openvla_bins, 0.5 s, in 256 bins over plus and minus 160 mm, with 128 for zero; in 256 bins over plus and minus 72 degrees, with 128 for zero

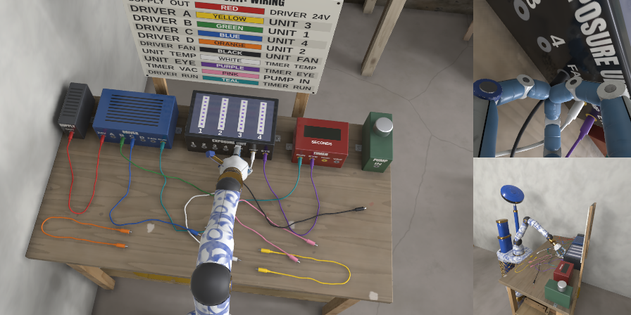R 3 0 1568, 10 -36 93, 91 -34 -23, 1, tips 0 -10 133, 5 2 130, -8 5 134. Base. Camera 1478, 0 -42 -91

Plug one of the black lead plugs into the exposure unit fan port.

126 135 116 128 128 128 30 128 120 130 137 133 131 120 133 131 128 128 128
